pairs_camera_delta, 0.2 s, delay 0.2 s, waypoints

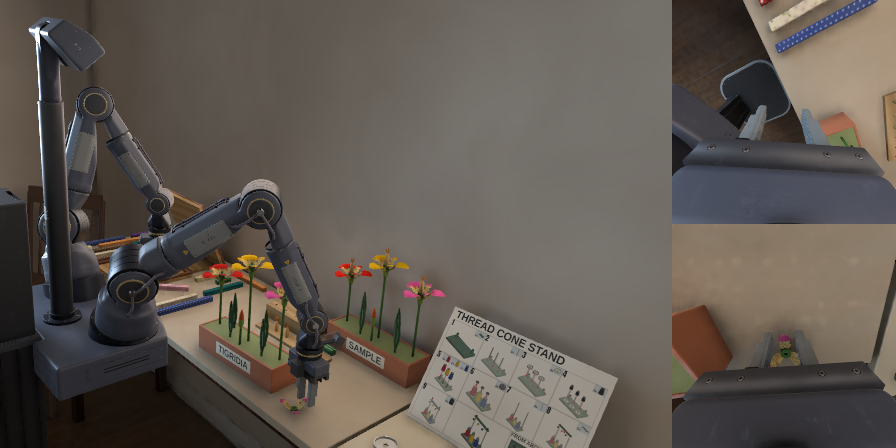R -75 436 1569, -8 95 30, 63 28 -73, 32. L -522 148 1852, -9 95 30, 97 1 25, 50. Base. Camera 925, 8 -95 -30

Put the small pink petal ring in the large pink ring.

R: position x=+0 y=+1 z=+1 rotation rx=+0.0 ry=+0.0 rz=-0.1 grip=-15 | L: position x=+0 y=+0 z=+1 | base forward=+0 left=+1 turn_left=+0.0
